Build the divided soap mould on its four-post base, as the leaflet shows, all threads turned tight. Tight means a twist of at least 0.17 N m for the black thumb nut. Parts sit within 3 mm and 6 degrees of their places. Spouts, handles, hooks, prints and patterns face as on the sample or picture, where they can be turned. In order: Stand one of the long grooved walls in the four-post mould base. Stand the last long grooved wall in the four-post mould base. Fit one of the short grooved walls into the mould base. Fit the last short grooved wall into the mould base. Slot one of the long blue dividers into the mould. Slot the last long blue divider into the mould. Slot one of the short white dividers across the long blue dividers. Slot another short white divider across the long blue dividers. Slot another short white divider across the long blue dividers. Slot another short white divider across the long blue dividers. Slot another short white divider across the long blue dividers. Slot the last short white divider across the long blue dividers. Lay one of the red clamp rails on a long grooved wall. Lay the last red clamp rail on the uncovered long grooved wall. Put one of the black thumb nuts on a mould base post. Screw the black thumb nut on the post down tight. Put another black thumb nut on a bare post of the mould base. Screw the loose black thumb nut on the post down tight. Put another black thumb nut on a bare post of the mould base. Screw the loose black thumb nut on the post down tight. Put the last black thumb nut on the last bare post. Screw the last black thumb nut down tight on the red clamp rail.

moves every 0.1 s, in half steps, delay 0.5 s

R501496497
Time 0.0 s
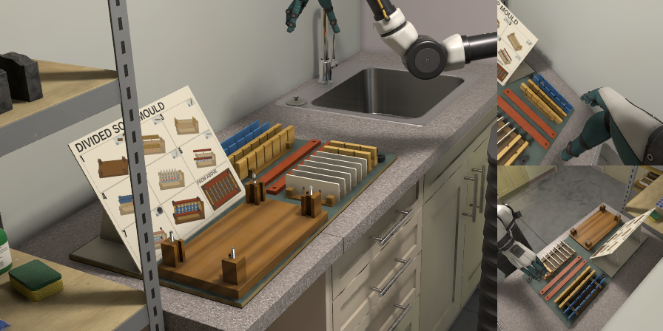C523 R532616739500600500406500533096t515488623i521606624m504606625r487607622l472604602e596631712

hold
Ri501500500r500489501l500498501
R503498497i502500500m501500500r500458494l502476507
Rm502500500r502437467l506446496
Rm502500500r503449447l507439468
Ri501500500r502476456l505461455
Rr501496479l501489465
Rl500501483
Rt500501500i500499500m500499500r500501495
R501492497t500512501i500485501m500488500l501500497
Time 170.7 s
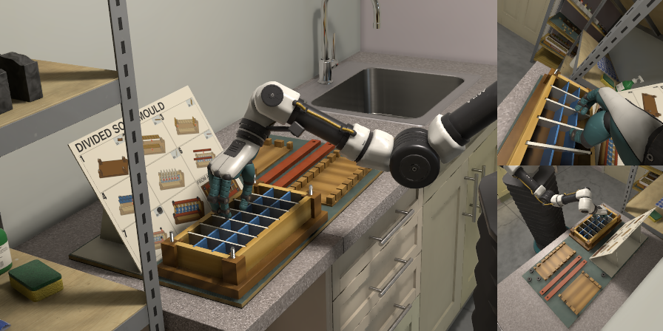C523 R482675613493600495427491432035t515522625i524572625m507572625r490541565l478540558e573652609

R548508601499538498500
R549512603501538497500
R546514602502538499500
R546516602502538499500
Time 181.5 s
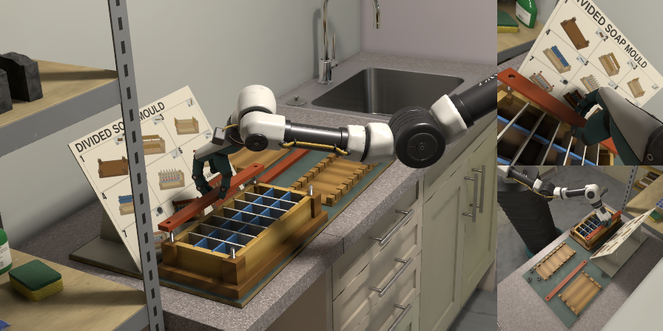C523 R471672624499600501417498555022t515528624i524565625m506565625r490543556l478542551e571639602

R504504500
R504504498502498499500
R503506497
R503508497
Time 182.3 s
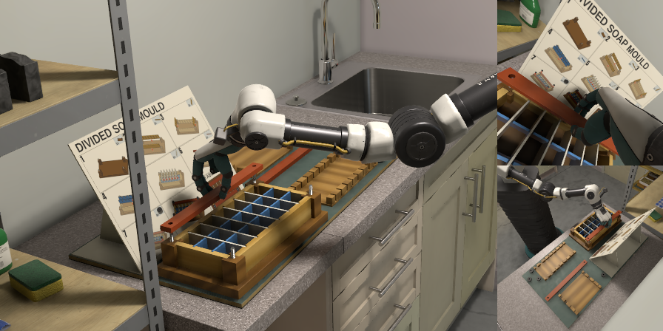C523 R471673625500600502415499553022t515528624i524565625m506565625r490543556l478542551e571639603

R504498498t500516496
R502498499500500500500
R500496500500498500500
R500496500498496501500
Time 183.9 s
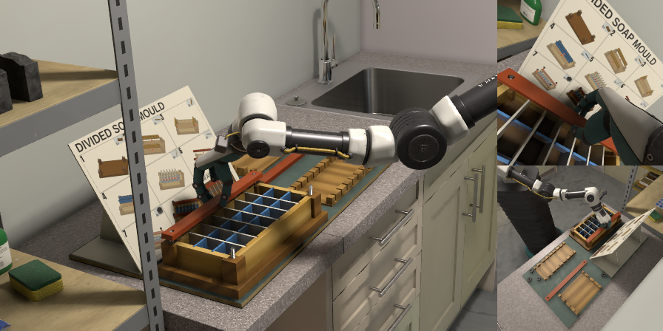C523 R471677625499600500415499553022t515528624i524565625m506565625r490543556l478542551e572640603

Rt500497500i500503500m500503500
Rt500495500i500505500m500505500
Rt500494500i500507500m500507500r500500503l500498504
Ri500504500m500504500r500499504l500499503
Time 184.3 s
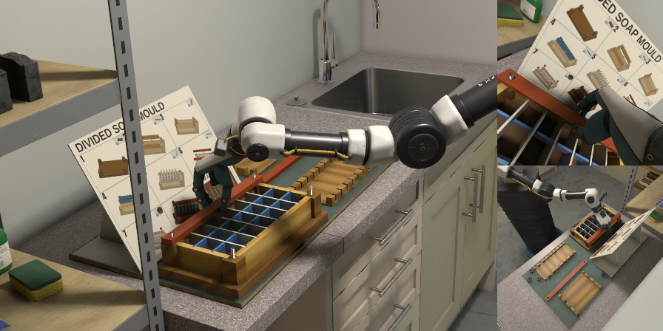C523 R471679625500600499415500553022t515528624i523565625m506565625r490543556l478542551e572640603

Rt500498500m500502501r500498507l501498506
Rr500499504
Rr500500504l500500503
Rr500500502l500500502
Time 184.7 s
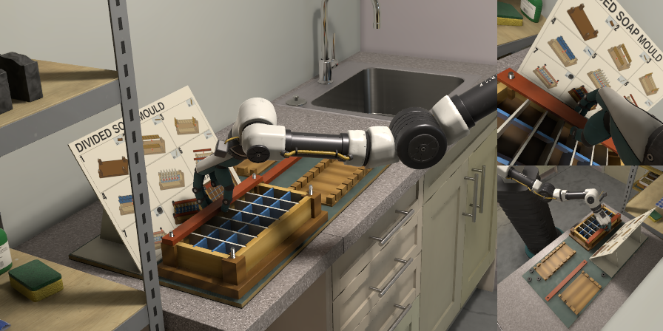C523 R471680625500600499415500553030t515524624i524569625m506569625r490543556l478542551e572640603

Rr500500502l500500502
Rr500500502
R503494497r500500502
Rr500499501
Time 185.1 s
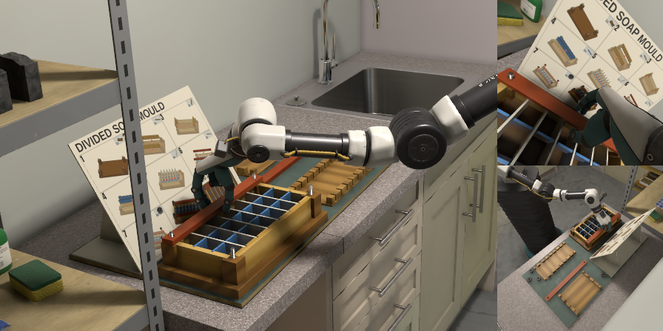C523 R471680625500600499415500553037t515521624i524572625m506573626r490541563l479539557e572640603

Rr500499501
R504490498
R504478498
R508470507t500501500
R515468524
R529472549
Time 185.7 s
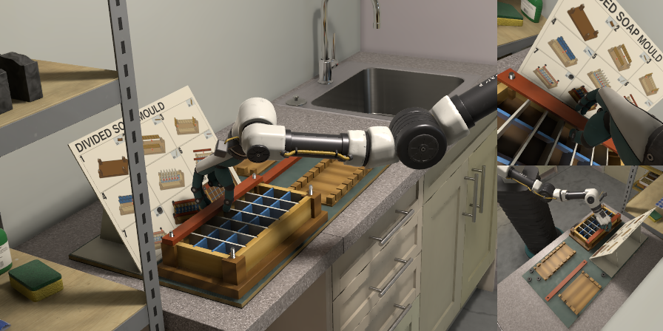C523 R471680625500600499415501553037t515521624i524572625m506573626r490541566l479539559e572640603

R539470572501500502500
R547472590
R553478597500498500500
R554486601
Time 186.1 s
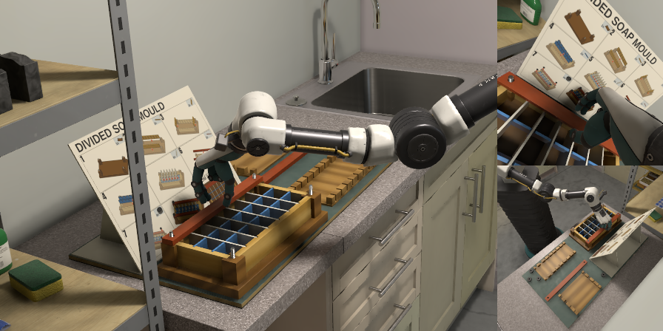C523 R471677625500600499415500552036t515521624i524572625m506573626r490540566l479539559e572640604

R552496600502498499500
R551506598503498501500
R549516599
R549524599
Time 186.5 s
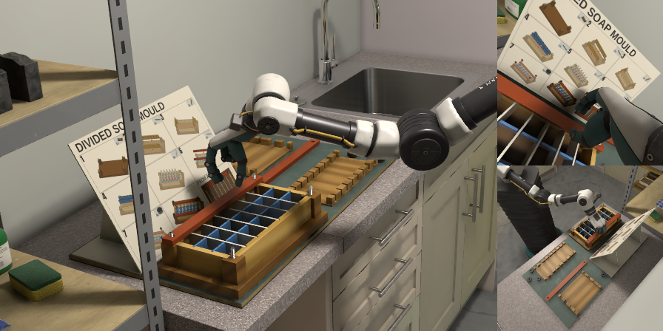C523 R478672638499600499415499553036t515522624i524572625m506572626r490540566l479539559e576645614

R546528598
R544528598
R543526599501500502500
R543526601
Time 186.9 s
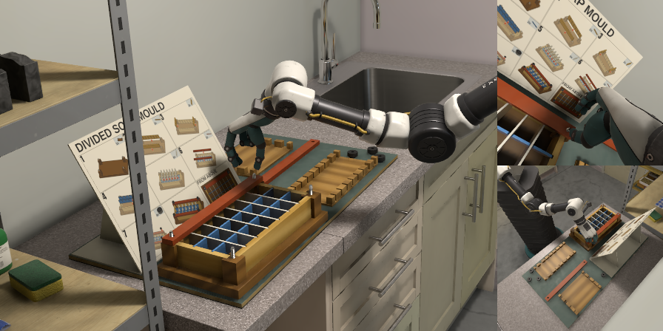C523 R489672662499600500414499551036t515522624i524572625m506572626r490540566l479539559e585648631

R543524601
R543522601
R543518601
R543516595
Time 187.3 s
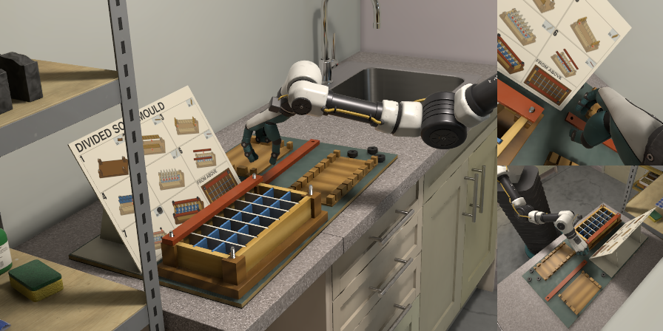C523 R498678682499600500414499551036t515522624i524572625m506572626r490540566l479539559e595648646

R538514584503502501500
R528514562
R516512530
R508508507
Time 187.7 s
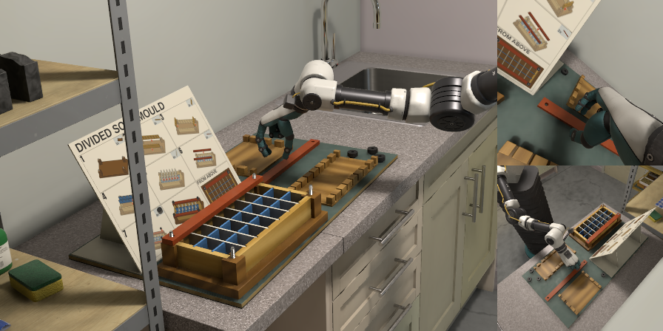C523 R506684703498600500414498551036t515522624i524572625m506572626r490540566l479539559e602643658

R504504498
hold
hold
hold
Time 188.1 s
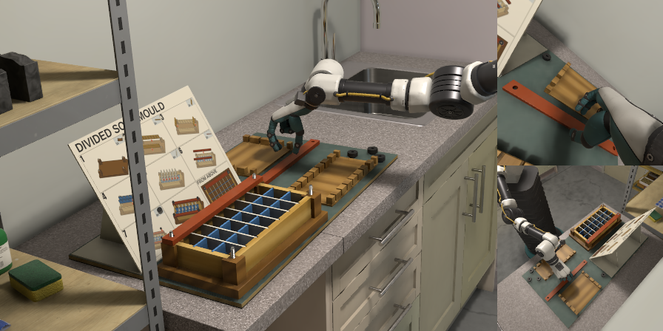C523 R512688719498600501414498552036t515522624i524572625m506572626r490540566l479539559e602638662

R501506497
R497516499501498502500
R497526497
R498530496t500505500i500496500m500494500
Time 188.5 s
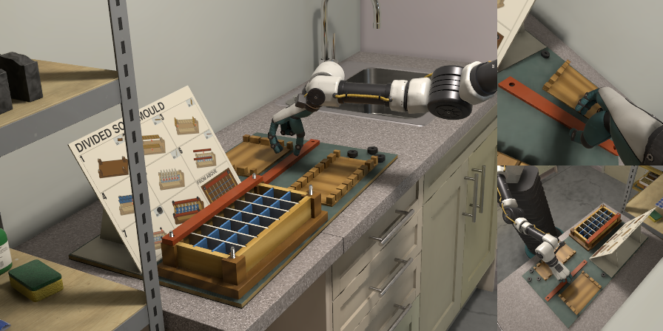C523 R512689720498600501414498552036t515522624i524572625m506572626r490540566l479539559e602638662

R501526497
R503516497t500505500m500494500
R505506496t500504500i500496501m500494500
R505500496t500504500m500494500
Rt501500500i500495500m500500499
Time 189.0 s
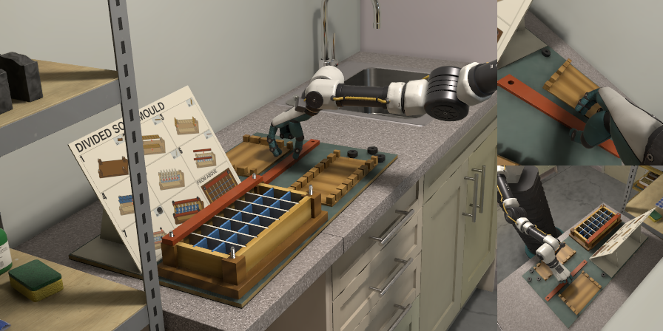C523 R512693720497600501414497551036t515522624i524572625m506572626r490540566l479539559e599638660

Ri500493500
Rt500502499i500498499m500497499
Rt500509498i499496499m500493499r500500499
Rt501517496i499494498m500491498r500500497l500500497
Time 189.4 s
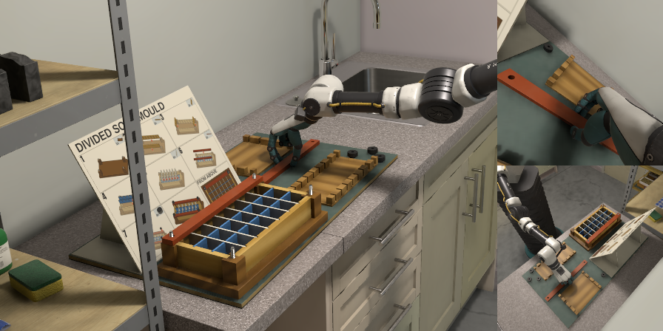C523 R511697720497600501414497551026t515526625i524568625m506566626r490540566l479539559e596638658

R505494496t502521494i499491497m499491496l501500497
R505484496r500500497
R499468483m499491496r500500497l501501498
R493450461500502500500t502518495l501500498
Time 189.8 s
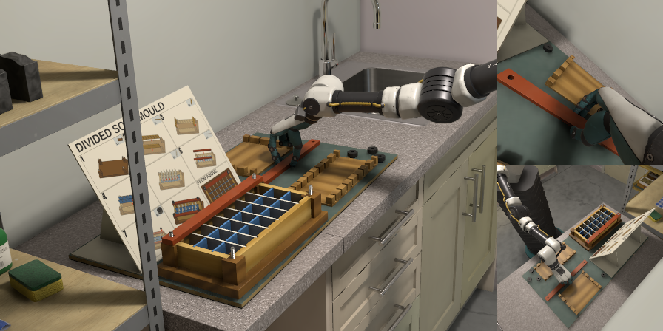C523 R511697721497600502414497551024t515526625i524564626m506566625r490540566l479539559e596637657

R487438438500504500500r500500497l500500498
R483428420500506500500r500500497l500500498
R480426408500508500500
R480432402500508500500r500501497l500501498
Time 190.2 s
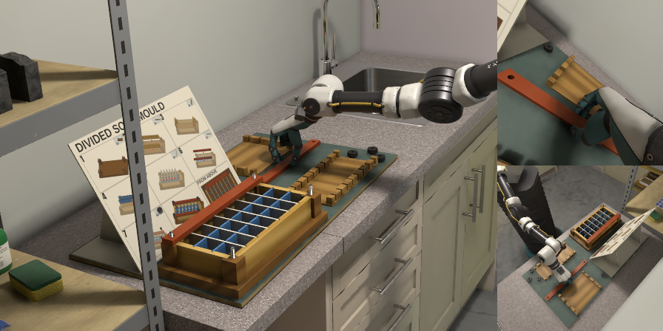C523 R511697720497600501414497551022t515527624i524564625m506564625r490540563l479539557e596638658

R479440400500506500500
R480448397500506500500
R484454391t501518495r499501499l500501499
R486462386500504500500
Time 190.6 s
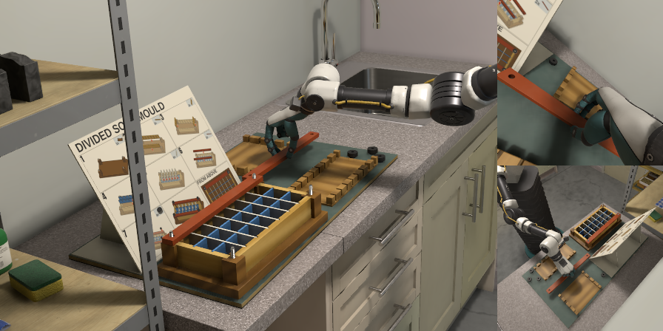C523 R508686710497600502415497553022t515527624i524564625m506564625r491540560l479540554e603641660

R490472386
R492482381r500501499
R497492383
R501498381499498498500
